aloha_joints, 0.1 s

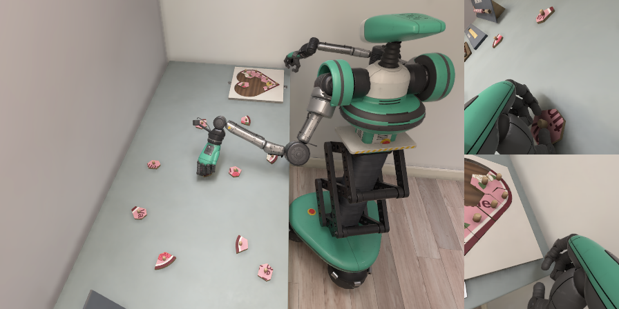R joints 86 -11 -86 48 53 -54 38, 611 196 868, 3 1 -100, 88 48 3, 10, tips 18 29 106, 18 65 108, 7 44 74, -10 40 66, -21 40 59. L joints -27 23 83 98 5 -101 71, -49 728 829, 1 0 -100, 82 -57 1, 11, tips 18 -28 106, 18 -66 108, 6 -43 74, -10 -40 66, -21 -39 59. Torso joints 226. Base. Camera -1077 765 1942, 70 -10 -70, -14 -99 0
[-0.478, 0.410, 1.441, 1.713, 0.089, -1.762, 1.240, 0.12, 0.018, -0.028, 0.106, 0.018, -0.066, 0.108, 0.006, -0.043, 0.074, -0.010, -0.040, 0.066, -0.021, -0.039, 0.059, 1.502, -0.200, -1.495, 0.830, 0.926, -0.951, 0.668, 0.11, 0.018, 0.029, 0.106, 0.018, 0.065, 0.108, 0.007, 0.044, 0.074, -0.010, 0.040, 0.066, -0.021, 0.040, 0.059, 0.226, 0.000, 0.000, 0.000]

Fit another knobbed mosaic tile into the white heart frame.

[-0.475, 0.404, 1.436, 1.713, 0.086, -1.755, 1.243, 0.12, 0.018, -0.028, 0.106, 0.018, -0.066, 0.108, 0.006, -0.044, 0.074, -0.010, -0.040, 0.065, -0.021, -0.039, 0.059, 1.502, -0.201, -1.495, 0.829, 0.926, -0.951, 0.668, 0.11, 0.018, 0.029, 0.106, 0.018, 0.065, 0.108, 0.007, 0.044, 0.074, -0.010, 0.040, 0.066, -0.022, 0.040, 0.059, 0.226, 0.000, 0.000, 0.000]
